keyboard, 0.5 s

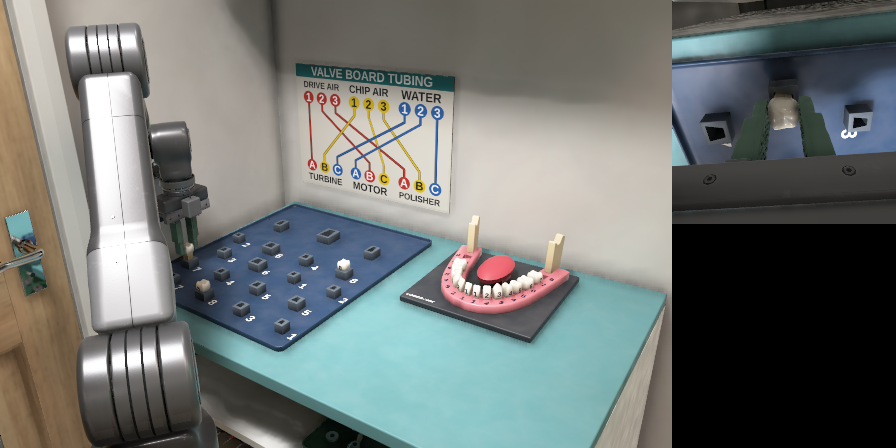R -331 545 1172, 0 100 0, 62 0 79, 24. Base. Camera 595, -1 40 92, 100 4 0

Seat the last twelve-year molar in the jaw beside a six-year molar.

> d79 r40 s11 e11 x23
